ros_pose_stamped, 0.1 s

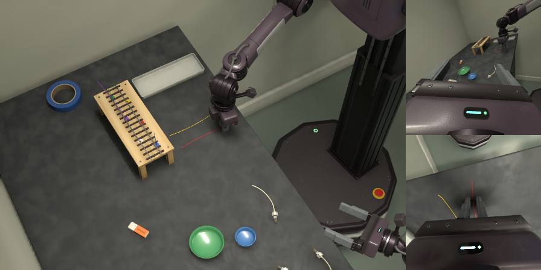R 449 -140 862, 0 0 -100, 26 97 0, 14. L 476 367 1065, 41 -91 -7, -84 -35 -41, 110. Base. Camera 1132 741 2604, -30 -44 -85, -80 60 -3
right_pose: {position: {x: 0.4493, y: -0.1401, z: 0.8620}, orientation: {x: -0.132, y: -0.991, z: 0.001, w: 0.000}}
right_gripper: {position: 0.0138}
left_pose: {position: {x: 0.4759, y: 0.3673, z: 1.0650}, orientation: {x: 0.516, y: -0.518, z: 0.639, w: 0.240}}
left_gripper: {position: 0.1100}
base: {forward: 0.0000, left: 0.0000, turn_left: 0.000}

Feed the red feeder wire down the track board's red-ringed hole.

right_pose: {position: {x: 0.4493, y: -0.1397, z: 0.8605}, orientation: {x: -0.131, y: -0.991, z: 0.001, w: 0.001}}
right_gripper: {position: 0.0000}
left_pose: {position: {x: 0.4765, y: 0.3672, z: 1.0648}, orientation: {x: 0.516, y: -0.518, z: 0.639, w: 0.240}}
